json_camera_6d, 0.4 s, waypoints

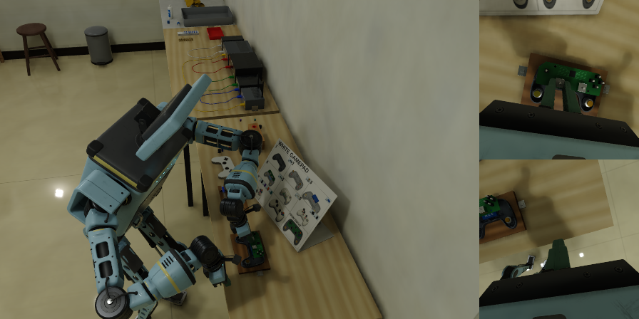R -43 433 1417, 33 70 64, 13 64 -76, 0. L 44 321 1646, 35 67 65, 20 62 -76, 15. Base. Camera 1364, 2 -77 -64
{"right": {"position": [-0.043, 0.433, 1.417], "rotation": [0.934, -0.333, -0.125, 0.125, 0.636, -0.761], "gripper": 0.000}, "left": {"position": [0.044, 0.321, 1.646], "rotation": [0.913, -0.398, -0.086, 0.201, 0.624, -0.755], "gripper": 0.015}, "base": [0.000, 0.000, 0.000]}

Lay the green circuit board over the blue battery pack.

{"right": {"position": [-0.044, 0.432, 1.417], "rotation": [0.934, -0.334, -0.125, 0.125, 0.636, -0.761], "gripper": 0.000}, "left": {"position": [0.044, 0.324, 1.650], "rotation": [0.914, -0.398, -0.085, 0.200, 0.622, -0.757], "gripper": 0.010}, "base": [0.000, 0.000, 0.000]}
